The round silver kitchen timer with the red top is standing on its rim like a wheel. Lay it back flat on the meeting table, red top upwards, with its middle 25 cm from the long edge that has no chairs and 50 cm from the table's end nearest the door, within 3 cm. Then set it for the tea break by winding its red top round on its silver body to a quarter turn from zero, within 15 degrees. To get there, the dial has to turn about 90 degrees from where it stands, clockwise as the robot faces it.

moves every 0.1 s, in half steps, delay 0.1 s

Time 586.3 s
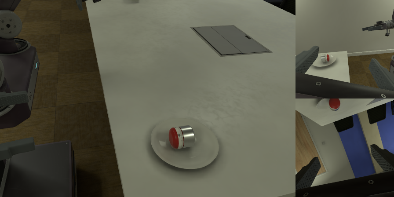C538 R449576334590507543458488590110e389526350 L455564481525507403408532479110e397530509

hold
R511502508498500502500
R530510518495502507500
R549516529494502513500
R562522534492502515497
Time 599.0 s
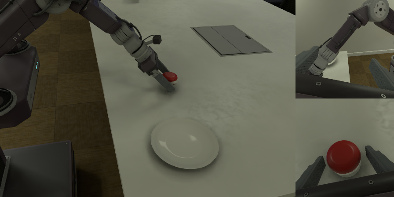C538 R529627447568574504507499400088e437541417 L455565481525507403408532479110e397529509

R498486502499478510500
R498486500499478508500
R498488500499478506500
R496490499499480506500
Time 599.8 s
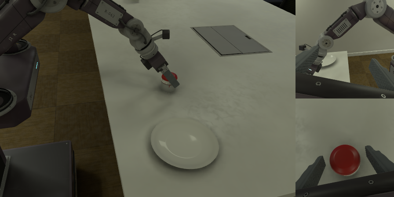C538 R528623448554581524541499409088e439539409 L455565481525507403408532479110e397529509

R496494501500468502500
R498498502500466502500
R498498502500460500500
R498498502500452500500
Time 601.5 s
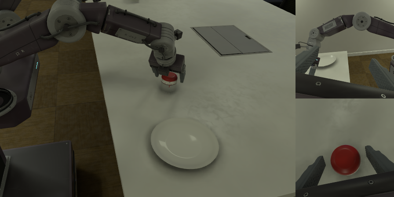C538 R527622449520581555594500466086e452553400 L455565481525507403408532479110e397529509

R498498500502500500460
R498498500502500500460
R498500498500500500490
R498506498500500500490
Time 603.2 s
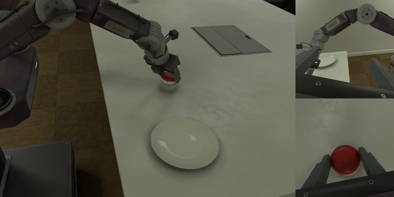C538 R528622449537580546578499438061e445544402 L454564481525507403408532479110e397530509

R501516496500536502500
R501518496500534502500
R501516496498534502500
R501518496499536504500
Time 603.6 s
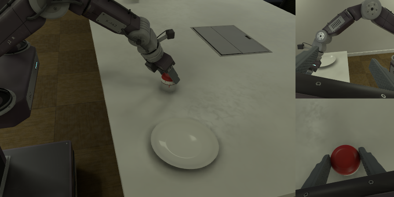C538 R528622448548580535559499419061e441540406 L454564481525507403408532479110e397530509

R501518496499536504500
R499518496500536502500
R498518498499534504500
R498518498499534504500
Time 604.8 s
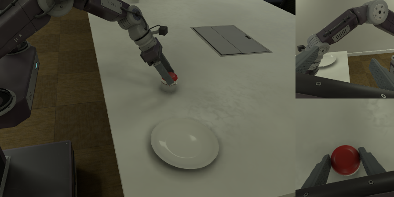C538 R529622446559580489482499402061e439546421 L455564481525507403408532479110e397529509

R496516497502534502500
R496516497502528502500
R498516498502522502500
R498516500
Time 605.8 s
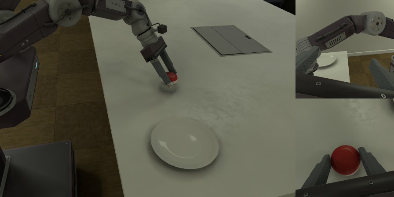C538 R528622446555580476460499408063e441554426 L455565481525507403408532479110e397530509

R470474512502498502500
R456444514502492498500
R445434517501484496500
R441436520499478494500
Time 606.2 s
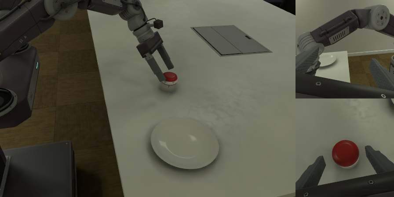C538 R520613450557580480466500406088e433542424 L455564481525507403408532479110e397529509

R441444520497474492500
R443452517497474492500
R448460515499476494500
R454468512499480496500
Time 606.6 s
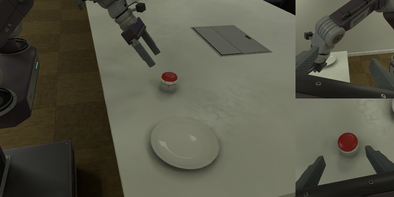C538 R509604454564576489483500401088e421530419 L455565481525507403408532479110e397529509

R462474509499484496500
R477486505
hold
R498500498
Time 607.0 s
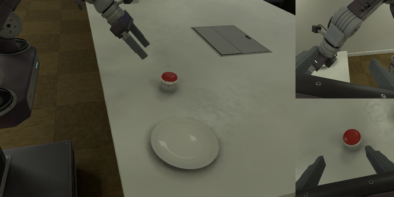C538 R503599456567574495492500400088e416526416 L455564481525507403408532479110e397530509

hold
hold
hold
hold
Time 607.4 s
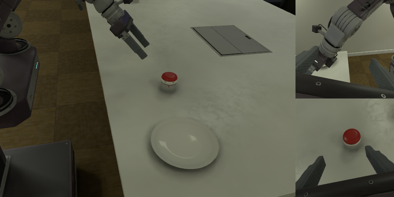C538 R503599456567574494492500400088e416526416 L455565481525507403408532479110e397529509

hold
hold
hold
hold
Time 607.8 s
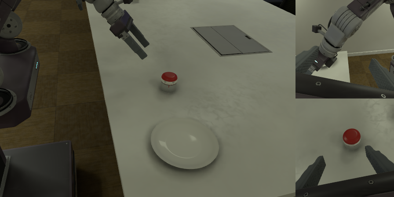C538 R503599456567574494492500400088e416526416 L455565481525507403408532479110e397529509

hold
hold
hold
hold
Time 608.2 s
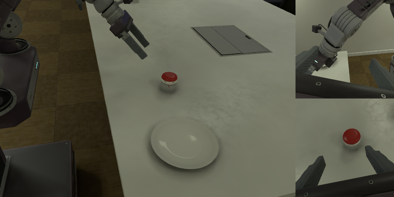C538 R503599456567574494492500400088e416526416 L455565481525507403408532479110e397529509

done
